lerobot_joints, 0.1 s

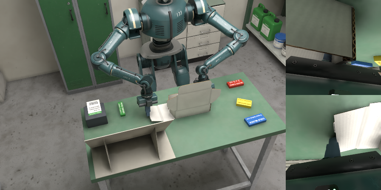R joints 68 52 -89 104 59 -73 53, 471 -254 847, 22 -7 -97, -6 99 -9, 0. L joints 73 32 -105 104 32 -66 91, 506 103 842, 58 -2 -82, 2 100 -1, 9. Torso joints 424. Base. Camera 1575 -506 2122, -70 15 -70, 26 96 -6
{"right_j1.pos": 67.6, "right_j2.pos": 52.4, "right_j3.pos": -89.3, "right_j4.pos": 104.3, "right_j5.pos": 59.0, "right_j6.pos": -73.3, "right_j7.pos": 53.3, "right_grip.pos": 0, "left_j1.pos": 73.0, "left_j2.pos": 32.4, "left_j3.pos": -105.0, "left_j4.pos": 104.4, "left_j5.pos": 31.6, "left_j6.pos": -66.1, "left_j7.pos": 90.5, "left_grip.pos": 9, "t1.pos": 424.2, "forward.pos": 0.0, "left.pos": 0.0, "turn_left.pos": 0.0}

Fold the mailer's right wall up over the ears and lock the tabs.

{"right_j1.pos": 64.4, "right_j2.pos": 57.1, "right_j3.pos": -88.0, "right_j4.pos": 109.8, "right_j5.pos": 52.6, "right_j6.pos": -64.9, "right_j7.pos": 58.2, "right_grip.pos": 0, "left_j1.pos": 71.4, "left_j2.pos": 31.7, "left_j3.pos": -105.6, "left_j4.pos": 102.8, "left_j5.pos": 27.8, "left_j6.pos": -65.4, "left_j7.pos": 92.7, "left_grip.pos": 7, "t1.pos": 423.2, "forward.pos": 0.0, "left.pos": -0.1, "turn_left.pos": 0.0}
